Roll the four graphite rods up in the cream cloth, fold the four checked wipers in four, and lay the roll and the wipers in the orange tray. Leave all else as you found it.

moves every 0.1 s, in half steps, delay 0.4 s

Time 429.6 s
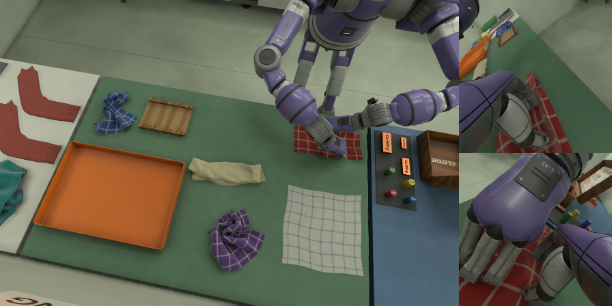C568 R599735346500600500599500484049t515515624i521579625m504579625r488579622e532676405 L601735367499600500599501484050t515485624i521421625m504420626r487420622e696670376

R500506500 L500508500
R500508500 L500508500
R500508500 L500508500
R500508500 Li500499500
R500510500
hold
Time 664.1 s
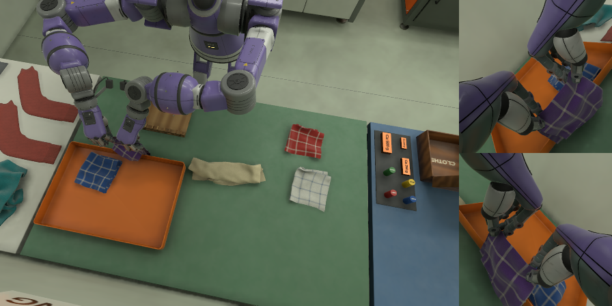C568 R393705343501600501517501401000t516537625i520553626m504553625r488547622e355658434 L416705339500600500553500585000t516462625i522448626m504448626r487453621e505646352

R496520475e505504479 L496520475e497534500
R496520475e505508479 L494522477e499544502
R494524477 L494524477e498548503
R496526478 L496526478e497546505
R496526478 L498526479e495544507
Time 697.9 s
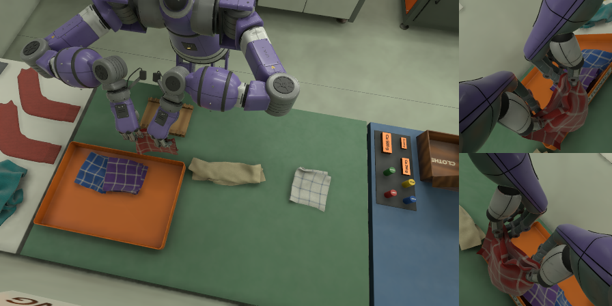C568 R423693345499600496520497402000t517538625i522554626m503551626r488547622e349664396 L444694341499600496554503584002t515462624i521445626m504446625r487451622e533649352

hold
hold
R500516503 L502518501
R500532503 L500532503
R499534494 L499534494
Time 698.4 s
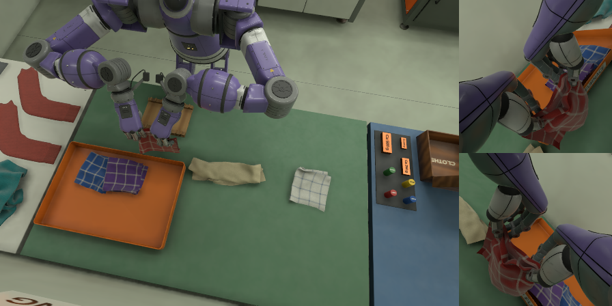C568 R423698347499600497520497402000t517538625i522554626m503551626r488547622e349667398 L444698343499600496554503584002t515462624i521445626m504446625r487451622e533652352

R495524482 L495524482
R493518468 L496520468
R493516458e505500493 L493516461e498502499
R493516458 L493516458e497500498
R492518463 L493518461
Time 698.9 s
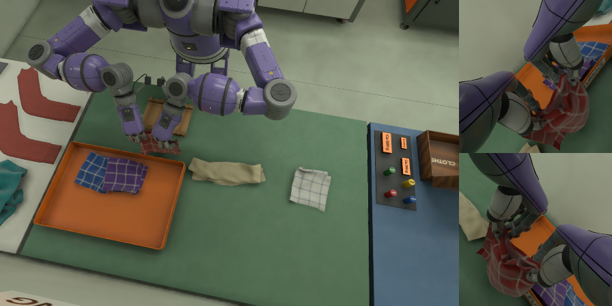C568 R423705345499600497520497402000t517538625i522554626m503551626r488547622e349670399 L444705341500600497554503584002t515462624i521445626m504446625r487451622e533656352

R494522467 L492522465
R494524467 L494524467
R495526469 L495526469
R493528471 L495526469
R493528471 L495526472
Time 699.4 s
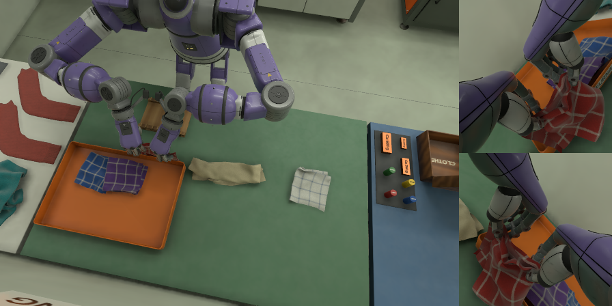C568 R421709335499600497520497402000t517538625i522554626m503551626r488547622e350671397 L442709331500600497554503584002t515462624i521445626m504446625r487451622e532658352

R495528472 L495528472
R495530472 L495532472
R494530474 L495532472
R494530474 L496530475e491508499
R494532474500502500500 L496530475
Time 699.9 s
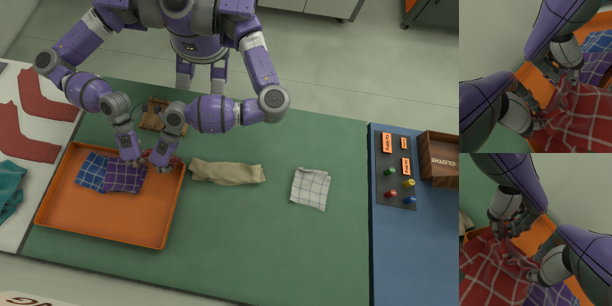C568 R420717327499600497520497402000t517538625i522554626m503551626r488547622e353674396 L441717323500600497554503584002t515462624i521445626m504446625r487451622e530661352

R497532473503502500500 L495530472503500500500
R495530472504500498500e511502488 L495530472506500499500
R493526471504500498500 L495528472504500501500
R492524470503500500500 L495526469503500500500
R494524467504500501500 L494522467503500500500
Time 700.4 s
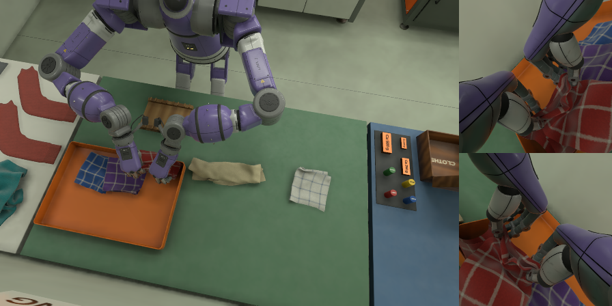C568 R418724321499600498519498402000t517538625i522554626m503551626r488547622e356678394 L439724316500600498554502584002t515462624i521445626m504446625r487451622e527665351

R494520464 L494518464503500500500
R494512467503500500500 L494514467503500500500
R493508471 L495508469503500500500
R494504474 L496504475
R496504478500500500500 L495502479
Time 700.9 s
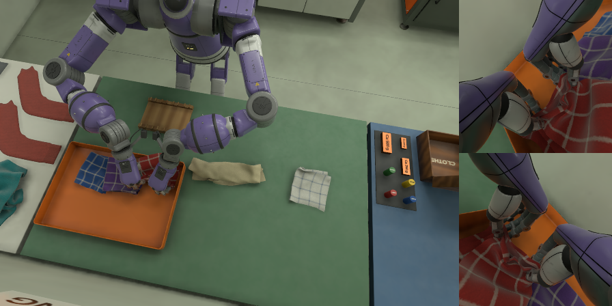C568 R417731312500600502519502402000t517538625i522554626m503551626r488547622e360678390 L438731308500600502554498584002t515462624i521445626m504446625r487451622e522667351

R497502483 L497502483500500500500
R498502489 L498502489
L499502494
L500500497
hold
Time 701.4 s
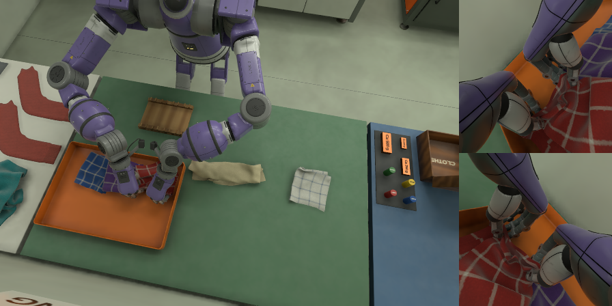C568 R416732306500600503520503402000t517538625i522554626m503551626r488547622e363678387 L437732302501600503554497584002t515462624i521445626m504446625r487451622e518668350

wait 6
R498500499501500498500t499511496i499493497m501498498r499502500 L500500497t501490497i499506498m501502499r500498500
R498500496t499501498i499502499m500506499r499511501 Lt500500499i499498500m500494500r500491501
R497500493t498489500i499512500m500511499r499520500 L498500496t500511500i500488500m500488500r500482500
R499498494t498485500i499515499m500515500r500520500 L499500494t500514500i500485500m500485500
R501498496t499485500i500514499m500514500r501513499 L499498494t500513500r501491499
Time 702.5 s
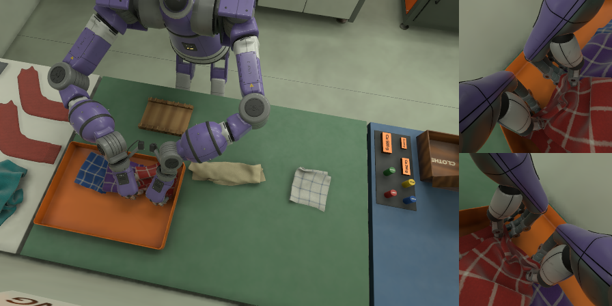C568 R416732305500600503520503402000t517538625i522554626m504551626r488547622e363678387 L437732301501600503554497584002t515462624i521445626m504446625r487451622e517668350

R501498496t500493500i500507499 Lr500493500e497492498
R499498494i500502500 L500498497
Rr500501500 L499500494
R500498497 L499500494
R501498496
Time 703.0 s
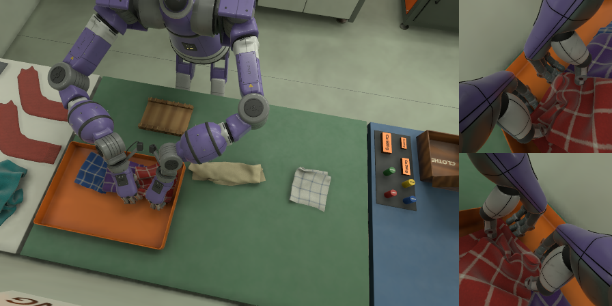C568 R415732304501600504520503402029t515524624i521569625m504568625r487570622e364678386 L436732300501600503554497584030t515475624i521430626m504430625r488433621e517667350

R499498494 L500498497
L501498496
R498498496 L499498494
R499496494 L498498496
R500488497 L500490497
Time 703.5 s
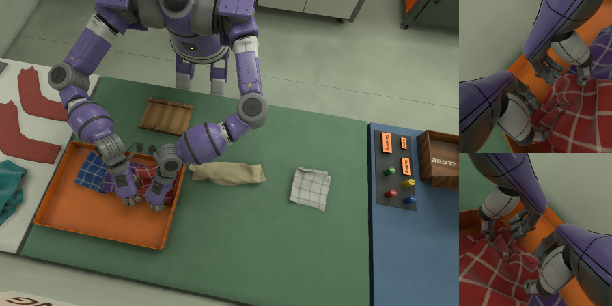C568 R415731303501600504520503402032t515523624i521570625m504570625r488571621e365678385 L436732299501600503554497584033t515477624i521429626m504430626r487429622e516667350

R499478502 L500478500
R497466505 L501466506
R493456510 L500458510
R489448519e477472508 L504448515
R486448524e472470512 L503448519
